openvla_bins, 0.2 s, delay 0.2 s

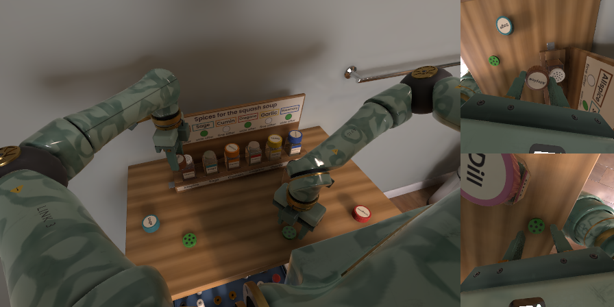R 161 193 616, 2 72 69, 72 47 -51, 52. L -145 15 642, 2 73 68, 7 -68 73, 44. Base. Camera 609, -2 -72 -69

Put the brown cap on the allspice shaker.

128 128 128 128 128 128 121 130 124 136 128 122 122 80 128 128 128
